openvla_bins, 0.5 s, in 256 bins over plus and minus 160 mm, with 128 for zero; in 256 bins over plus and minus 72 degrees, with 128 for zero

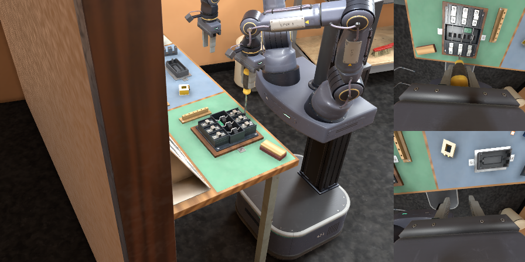R 49 -348 1795, 1 77 64, -48 -56 67, 45. L 177 -170 1521, 1 77 64, -52 -54 66, 29. Base. Camera 1915, 0 -77 -64

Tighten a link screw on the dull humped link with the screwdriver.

128 128 128 128 128 128 105 127 127 129 128 50 63 1 128 128 128
